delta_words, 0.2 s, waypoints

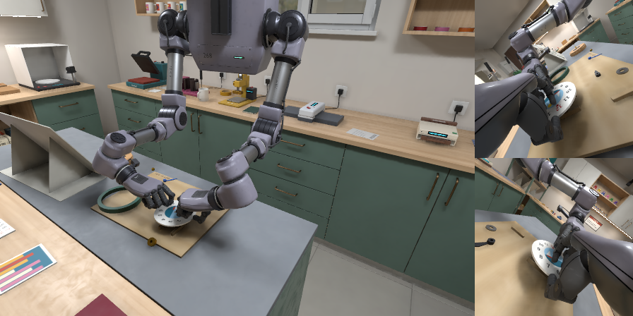R -222 523 661, 35 93 -13, 87 -37 -33, 12, tips 15 27 109, 22 64 109, 5 44 74, -11 40 66, -27 38 59. L -136 523 628, -34 93 13, 87 37 -34, 12, tips 15 -27 109, 22 -64 109, 5 -44 74, -11 -40 66, -27 -38 59. Base. Camera 1453, 1 46 89, 100 -2 0

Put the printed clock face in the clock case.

R right 7 up 29 away 16 tipaway 0 close 12t501505499i500499500m500500500r500500500l500500500 L right 5 up 28 away 17 tipaway 0 close 12t501495499i500501500m500500500r500501500l500500500 B500500500
